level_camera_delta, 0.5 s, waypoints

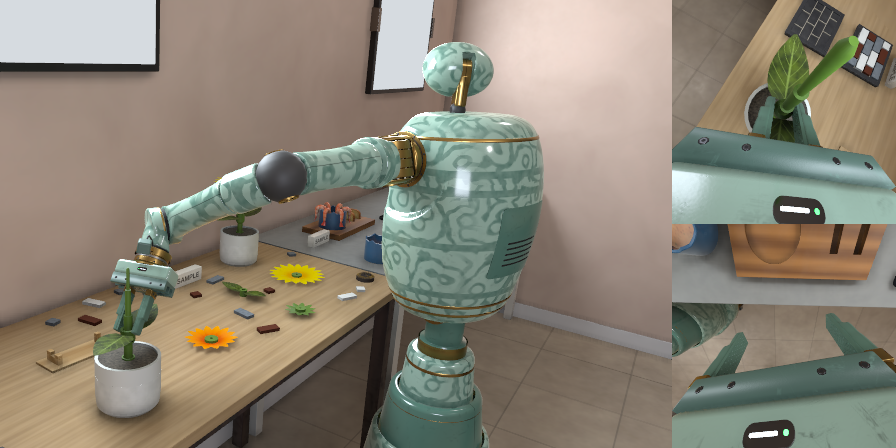R 421 518 2173, 0 100 0, 25 0 97, 110. L -340 547 1101, -14 77 -62, -98 0 22, 26. Base. Camera 1508, 2 28 96, 100 -9 0

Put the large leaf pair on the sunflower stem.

R499500500500501500500 L500502500500502500494 B500500500
